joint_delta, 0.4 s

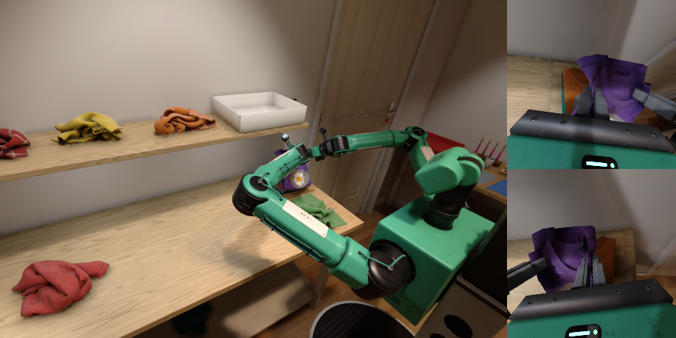R joints 117 35 -104 107 -118 56 -99, 692 -75 174, 77 25 -59, 18 -97 -17, 6. L joints 115 32 -103 104 65 -51 75, 698 39 176, 74 -34 -58, -29 -94 18, 7. Torso joints 392. Base. Camera -93 810 757, 69 -51 -51, -56 -82 7

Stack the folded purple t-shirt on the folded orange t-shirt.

R456471493399566462422499 L465460484392583531415497 T498 B500500500
